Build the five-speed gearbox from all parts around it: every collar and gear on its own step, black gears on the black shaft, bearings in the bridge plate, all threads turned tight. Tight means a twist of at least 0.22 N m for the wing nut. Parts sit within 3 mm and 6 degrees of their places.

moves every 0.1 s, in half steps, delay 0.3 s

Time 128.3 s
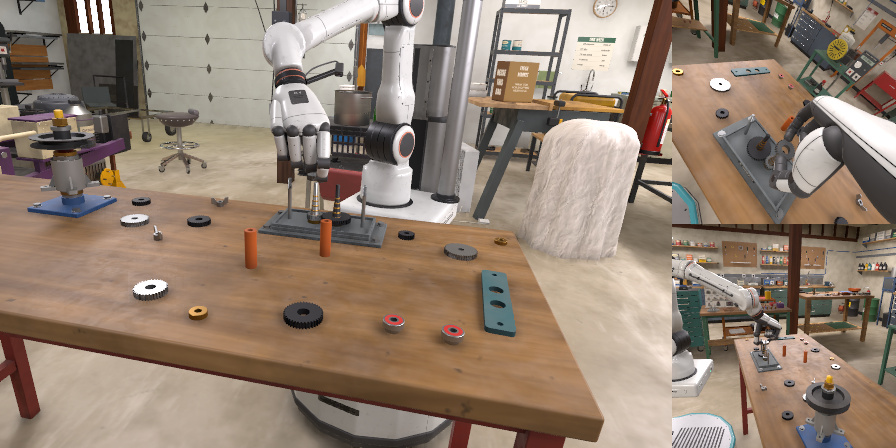C521 R489561463514599503523500403017t525540655i524592656m509564589r486560580l469559573e535467565

R498550501
R498566501
R499564503
R499548503
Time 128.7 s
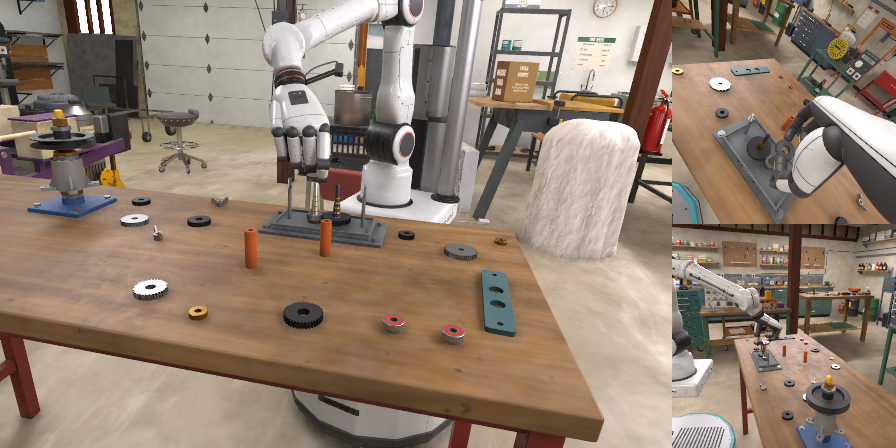C521 R489565463514599504523500403017t525540655i524592656m509564589r486560580l469559573e534468563

R501530502
R501518502
R501516502
hold
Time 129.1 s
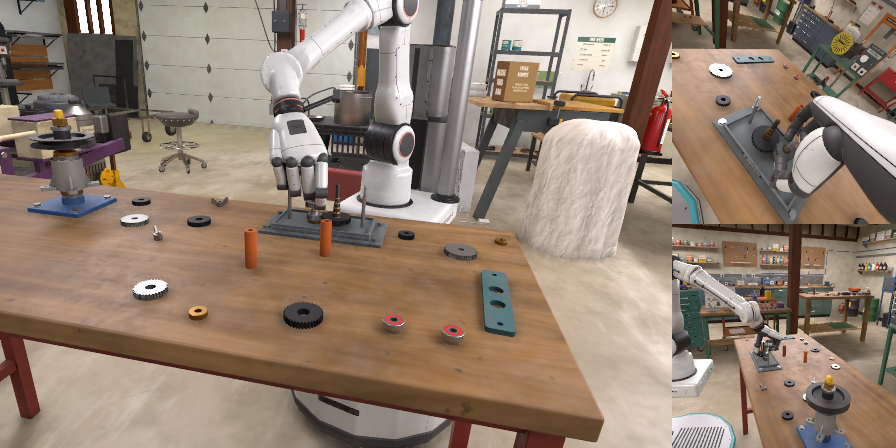C521 R489577463514599504523500403017t525540655i524592656m509564589r486560580l469559573e530468559

hold
hold
R501500502t500510496i501491497
Rt500503499i500497499
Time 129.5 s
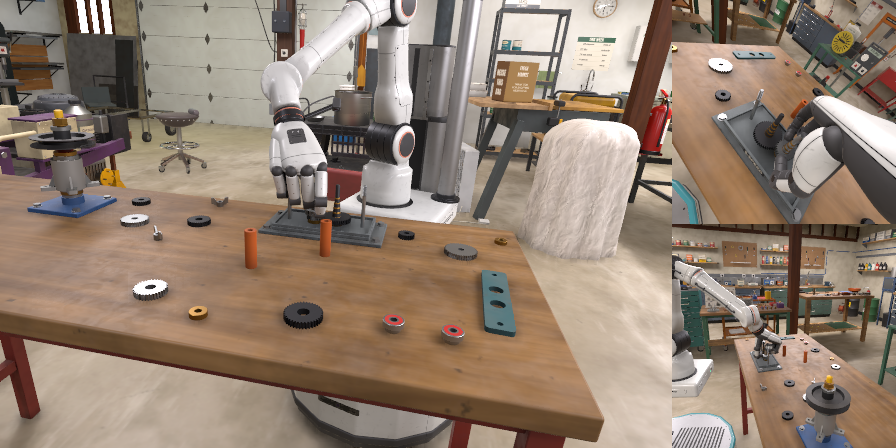C521 R489580463514599504523500403017t525540655i524593656m509564589r486560580l469559573e530468559

Rt500499500i500501500
Rt500498500i500501500
Rt500498500i500502500
Rt500498500i500502500
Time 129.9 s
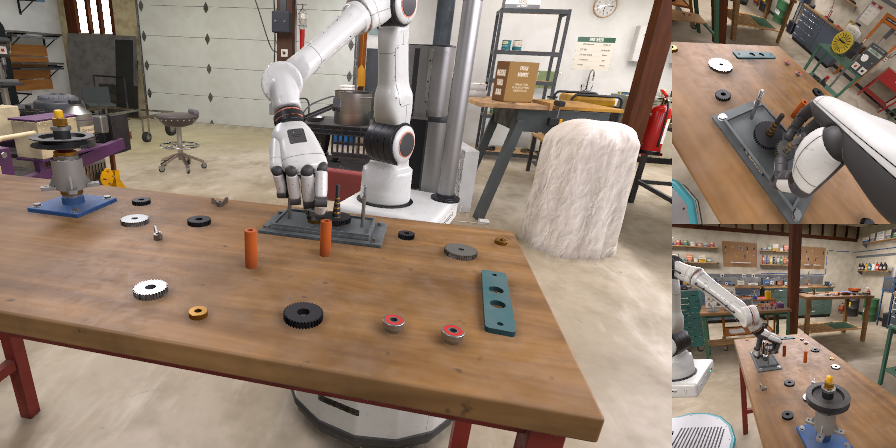C521 R489580463514599503523500403018t524539654i524594656m509564589r486560580l469559573e530468559

Rt500497500i500502500
R500498500t500498500
Ri500501500m500498507r500497504l500500503
Rm500497510r500497509l500499505
Rt499500500m500499512r500497509l500498505
